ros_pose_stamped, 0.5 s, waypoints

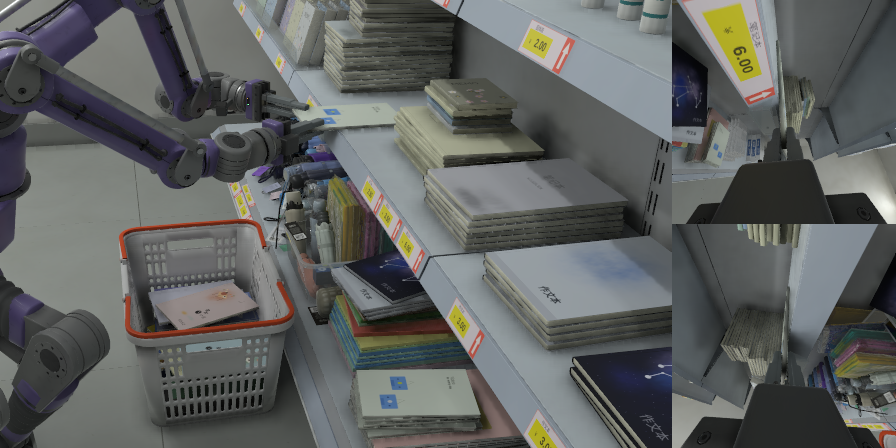R 309 654 475, 15 99 -1, 1 -1 -100, 7. L 230 722 474, 100 -4 0, 0 1 100, 7. Camera 1156 -722 1040, -45 78 -43, 86 51 3
right_pose: {position: {x: 0.3092, y: 0.6535, z: 0.4748}, orientation: {x: -0.708, y: 0.052, z: -0.057, w: 0.702}}
right_gripper: {position: 0.0066}
left_pose: {position: {x: 0.2299, y: 0.7220, z: 0.4736}, orientation: {x: 0.506, y: 0.492, z: 0.488, w: 0.513}}
left_gripper: {position: 0.0066}

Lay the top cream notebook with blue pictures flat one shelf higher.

right_pose: {position: {x: 0.3092, y: 0.6535, z: 0.4738}, orientation: {x: -0.708, y: 0.052, z: -0.057, w: 0.702}}
right_gripper: {position: 0.0436}
left_pose: {position: {x: 0.2300, y: 0.7219, z: 0.4718}, orientation: {x: 0.508, y: 0.496, z: 0.488, w: 0.508}}
left_gripper: {position: 0.0316}
